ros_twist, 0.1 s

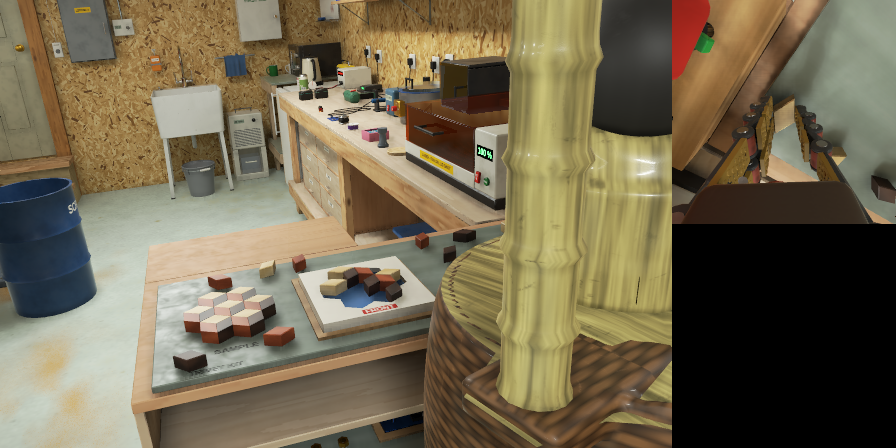R 515 -558 47, 0 0 -100, -34 94 0, 25. Base. Camera -221 449 499, 80 -49 -35, -55 -83 -7

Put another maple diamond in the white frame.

twist: {linear: {x: -0.007, y: 0.007, z: 0.086}, angular: {x: 0.00, y: 0.00, z: 0.00}}
gripper: {position: 0.016}
cmd_vel: {linear: {x: 0.000, y: 0.000}, angular: {z: 0.00}}
